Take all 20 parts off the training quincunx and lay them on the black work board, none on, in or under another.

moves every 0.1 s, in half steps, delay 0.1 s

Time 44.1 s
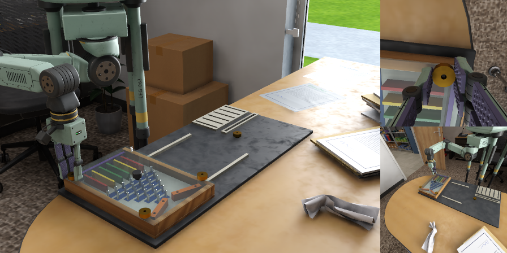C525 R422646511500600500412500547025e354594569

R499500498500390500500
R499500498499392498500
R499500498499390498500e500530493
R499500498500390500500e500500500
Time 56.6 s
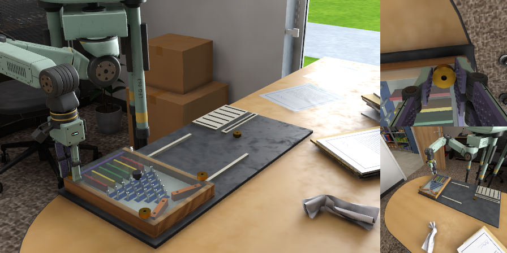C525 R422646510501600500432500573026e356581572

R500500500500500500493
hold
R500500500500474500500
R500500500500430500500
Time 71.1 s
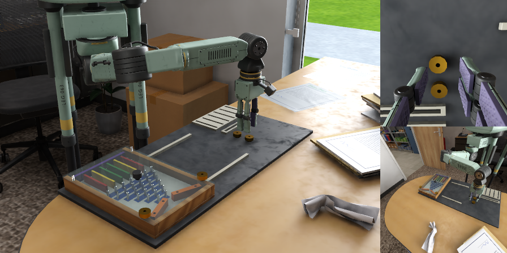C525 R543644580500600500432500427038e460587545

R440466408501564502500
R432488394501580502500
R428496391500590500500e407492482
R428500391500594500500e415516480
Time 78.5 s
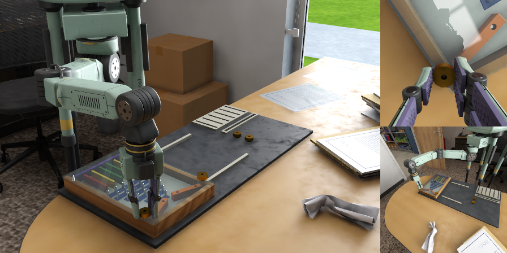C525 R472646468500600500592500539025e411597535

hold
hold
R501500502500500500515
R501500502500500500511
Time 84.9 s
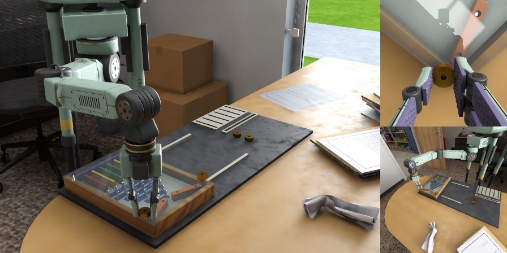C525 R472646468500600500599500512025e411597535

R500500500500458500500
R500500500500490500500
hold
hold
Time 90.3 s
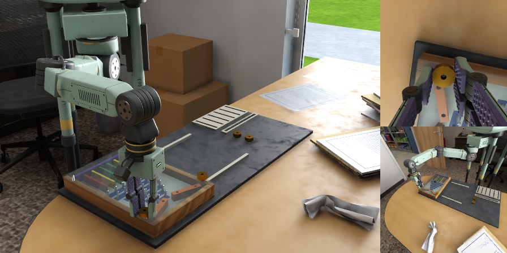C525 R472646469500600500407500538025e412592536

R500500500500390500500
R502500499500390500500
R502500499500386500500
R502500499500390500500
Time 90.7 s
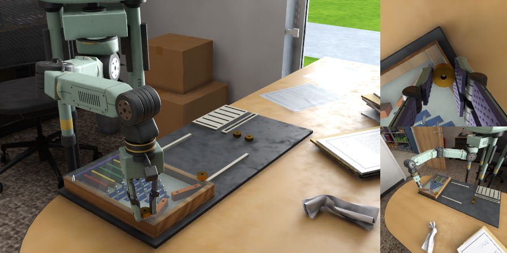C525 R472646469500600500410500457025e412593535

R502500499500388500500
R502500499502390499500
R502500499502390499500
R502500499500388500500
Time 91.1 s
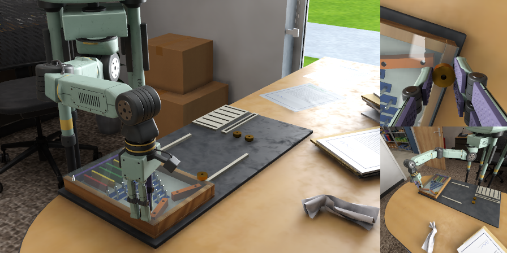C525 R471646468499600500470500404025e412595535

R503500501499388498500
R503500501502388499500
R503500501502386499500
R503500501500386500500
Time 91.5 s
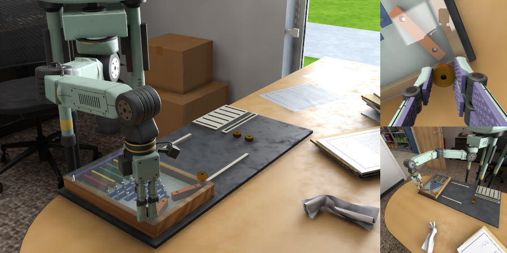C525 R471646468500600500552500414025e412596535

R501500502500390500500
R501500502502390499500
R501500502502390499500
R501500502500390500500
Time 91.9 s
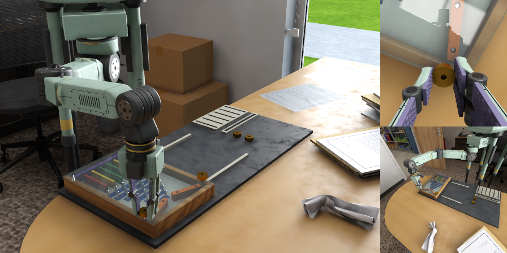C525 R472646468500600500598500481025e412597535

R501500502500388500500
R501500502500412500500
R501500502500460500500
R501500502500488500500
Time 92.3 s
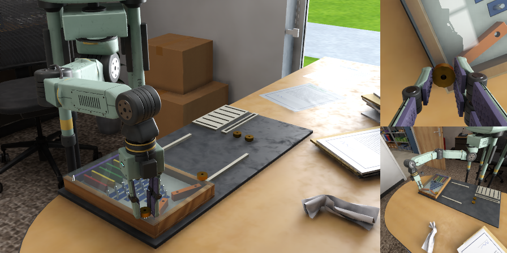C525 R472646468500600499588500548025e411598535

hold
hold
R501500502500500500514
R500500500500500500511
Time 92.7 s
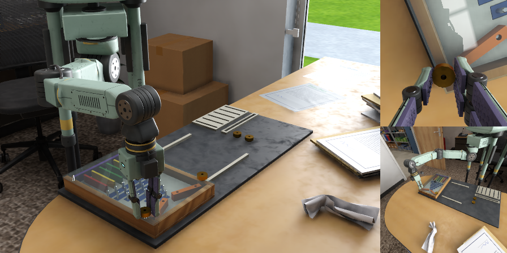C525 R472646468500600499587500550025e411598535

hold
hold
hold
hold
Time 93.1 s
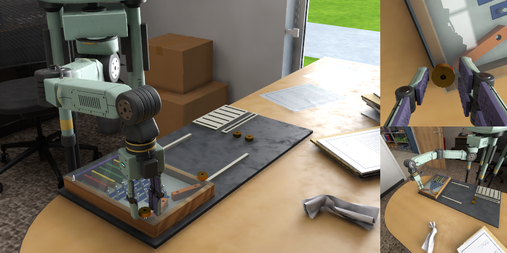C525 R472646468500600499587500550036e411598535

R500500500500526500500
R500500500500570500500
R500500500500602500500
R500500500500608500500
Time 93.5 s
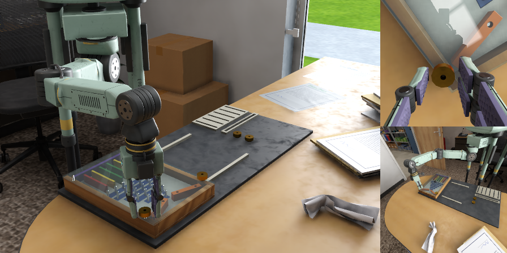C525 R472646468500600499598500518036e411597535

R500500500502610499500
R500500500502610499500
R500500500500610500500
R500500500500612500500
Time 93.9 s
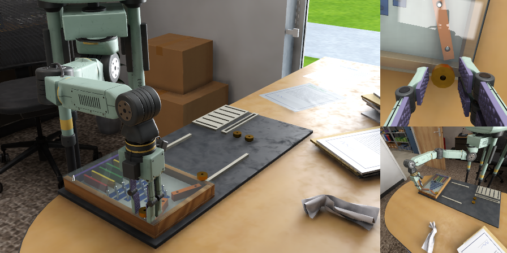C525 R472646468500600500580500440036e412596535

R498500501500612500500
R498500501500612500500
R501500502500612500500
R502500499500612500500
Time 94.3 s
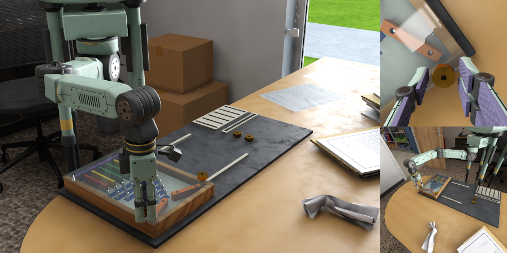C525 R472646468500600500508500400036e412595535

R500500500500610500500
R500500500500612500500
R500498500500612500500
R500498500500610500500
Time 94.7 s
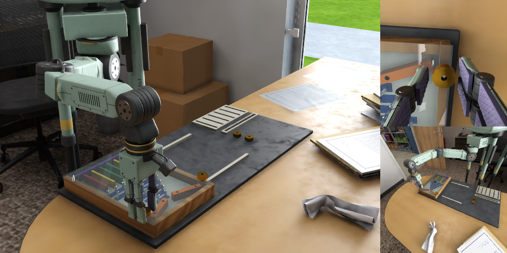C525 R472646468500600500432500427036e412594535

R500500500500610500500
R500502500500612500500e498500501
R500500500500612500500
R500500500500610500500
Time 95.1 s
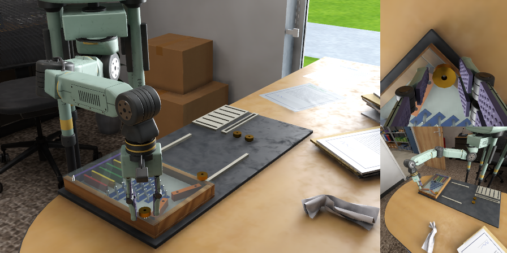C525 R472646468500600500400500501036e412593536

R500500500500610500500
R500500500500610500500
R500500500500612500500
R500500500500610500500
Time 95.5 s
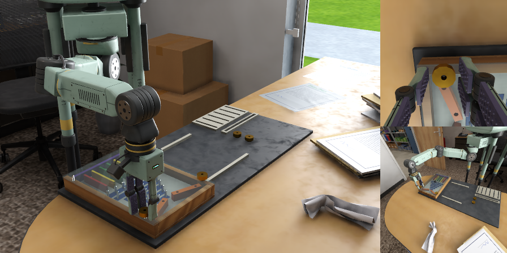C525 R472646468500600500433500575036e412591536

R500500500500586500500
R500500500500540500500
R500500500500510500500
hold
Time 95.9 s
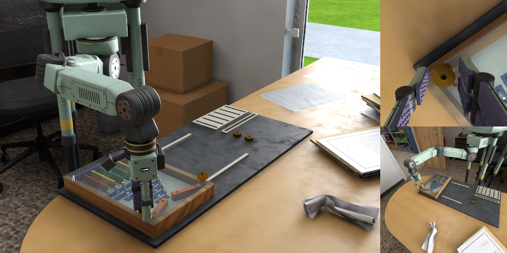C525 R472646468500600500477500597036e412590536

hold
R500498500500500500484
hold
R500500500
hold
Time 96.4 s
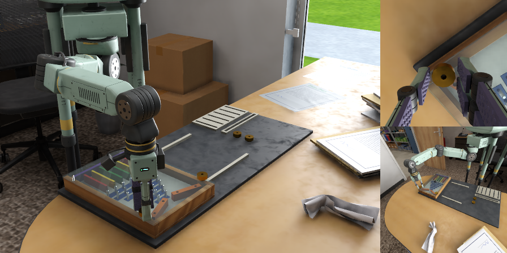C525 R472646468500600500477500597030e412589536

hold
hold
R498500501500498500493
R498500501500498500504
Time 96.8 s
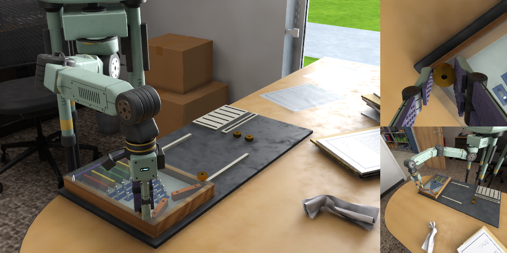C525 R472646468500600500477501597025e412589536

R498500501501476502500
R498500501501432502500
R498500501500400500500
R498500501500390500500
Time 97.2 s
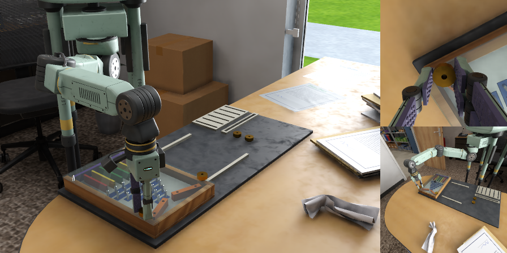C525 R472646468500600500454500589025e412590536

R500500500500390500500
R500500500500392500500
R500500500500388500500
R499500498500388500500
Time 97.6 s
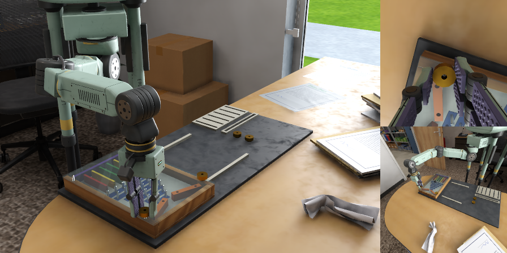C525 R472646469500600500404500527025e412592536

R499498498500390500500
R499498498500390500500
R501498497499388498500
R501498497499390498500
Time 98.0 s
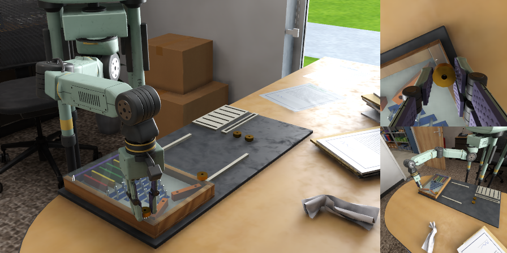C525 R472646469500600501415500447025e412594535

R502498499499390498500
R502498499499388498500
R502498499499388498500
R502498499500390500500
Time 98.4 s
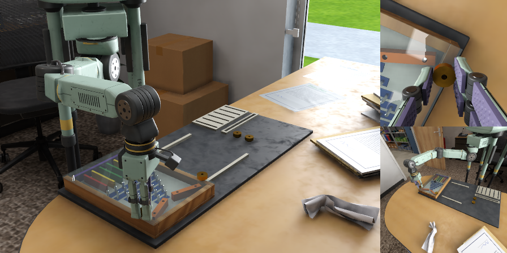C525 R471646469500600501482501402025e412595535

R502498499500390500500
R502496499499388498500
R502496499499390498500
R503496501500388500500
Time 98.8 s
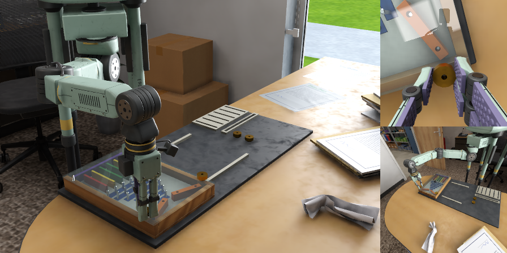C525 R471646468500600500560500420025e412596535

R503496501500390500500
R503496501502390499500
R503498501502388499500
R503500501500388500500
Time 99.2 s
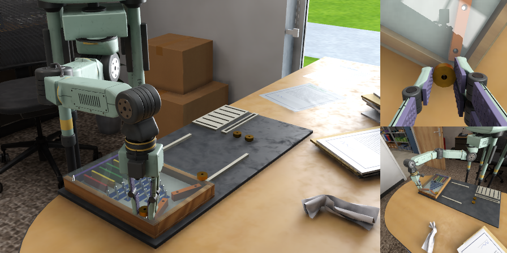C525 R472645468500600500600500491025e412597535

R501500502500416500500
R501500502500458500500
hold
hold
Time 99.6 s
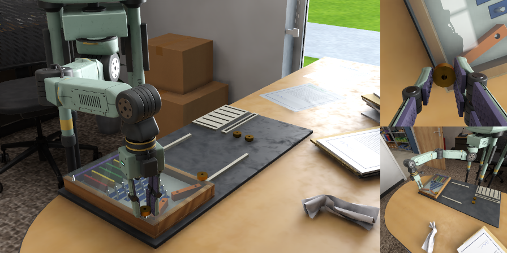C525 R472645468499600500587501549025e412597535

R501490502
R501478502
R501466502
R500464500
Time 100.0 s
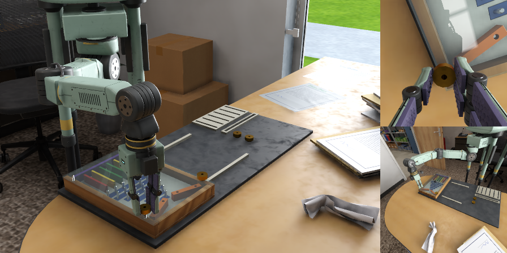C525 R472643468500600500587500549025e412596535

R500478500
hold
R500500500
hold
R502498503
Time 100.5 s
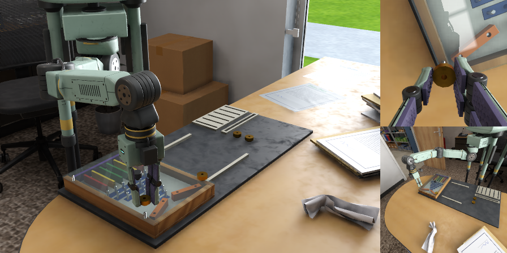C525 R472638468500600500587501549025e413594535

R516492520500508500500
R535486544500522500500
R555488572500546500500
R568494590502568499500
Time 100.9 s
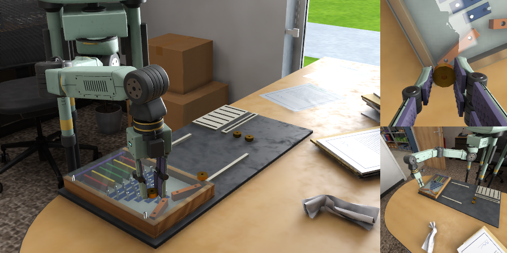C525 R477636475499600499593501538025e412593536

R578500598502582499500
R582500605502590499500
R584500609502596499500
R582498605502596499500
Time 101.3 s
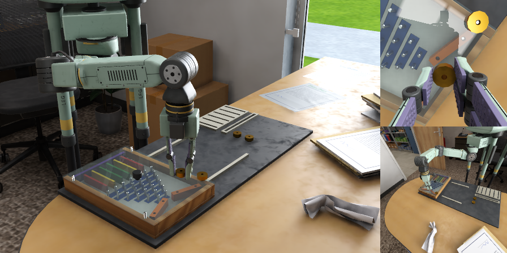C525 R494636497499600499597501477025e413590536

R585500608502598499500
R582500605502596499500
R582500605502596499500
R582498605500596500500
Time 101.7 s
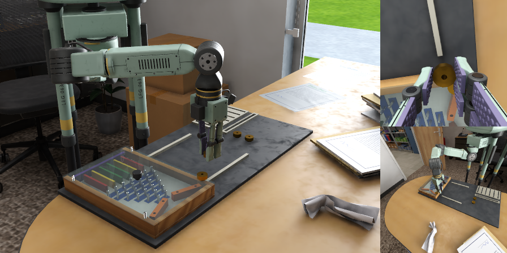C525 R511636521499600500558500418025e422585537

R583498607500598500500
R581498603501594497500e574498508
R583500607501598497500e578504510
R583502607500596500500e587512514
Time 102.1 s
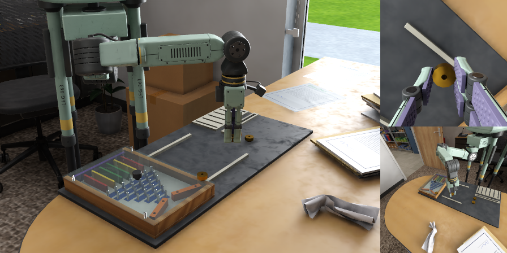C525 R529636544500600500491500400025e436580540

R584500609500584500500e594508522
R582508605500566500500
R573532594499540498500
R561558578501518497500
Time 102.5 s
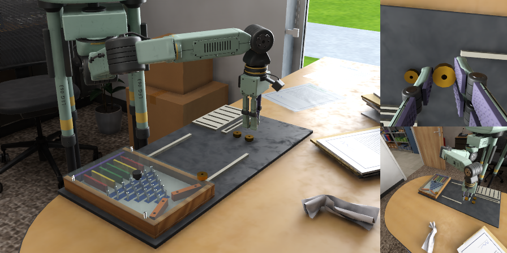C525 R546638567499600500439499421025e456581545

R540578549
R516580520
R503564505
R500540500
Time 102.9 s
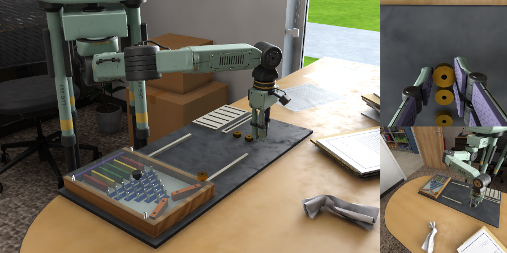C525 R553654576500600501435500424025e467587548

R499520498
R499506498
hold
hold
R499502498498500501515
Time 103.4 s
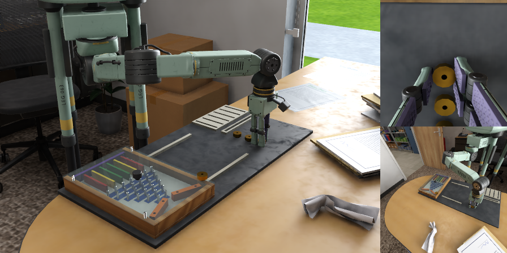C525 R553657576500600501436501424025e467589547

R499502498498500501513
hold
hold
hold
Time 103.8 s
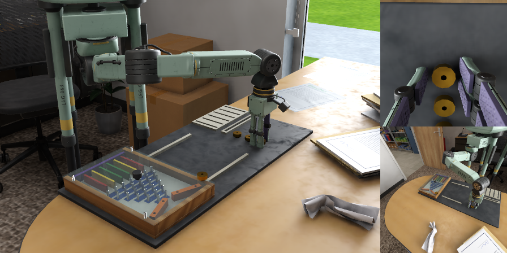C525 R553657576500600500436500424038e467589548

R500500500
R500486500
R500460500
R494434490500506500500
R483416475500514500500
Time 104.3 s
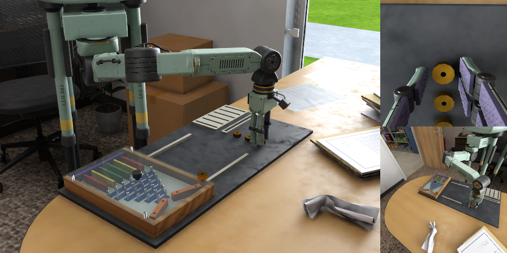C525 R553653576500600500436500424038e467587548

R468420456500536500500e457468490
R454446436500564500500e445494476
R444474424503582501500e437498474
R443492422503588501500e435490480
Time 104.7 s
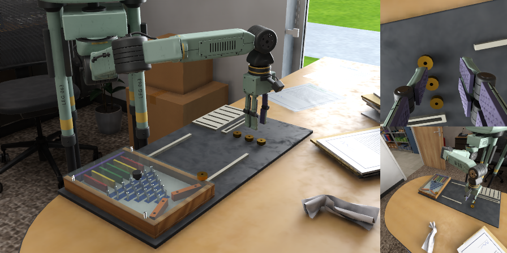C525 R547638567501600499417500444038e458581546

R445498425500588500500e440500479
R446500423498590501500e441512478
R447502424501588502500e445504485
R445502425501588502500e445490493
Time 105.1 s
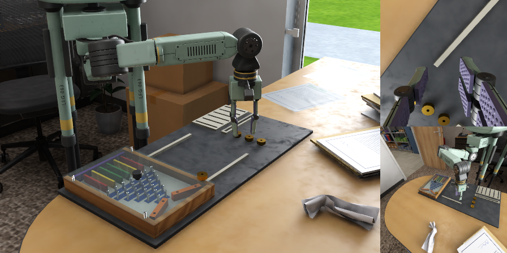C525 R535636550501600500400501508038e444582541

R444500424498590501500e445484497
R446500423498590501500
R446500423500590500500
R444500424500590500500
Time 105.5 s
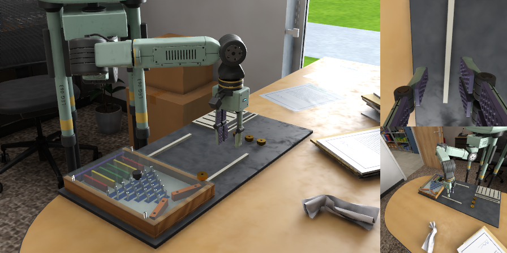C525 R523637533500600500427501568038e433579539

R445500425500580500500
R444500419500570500500
R450502430501546502500
R457502442499522503500
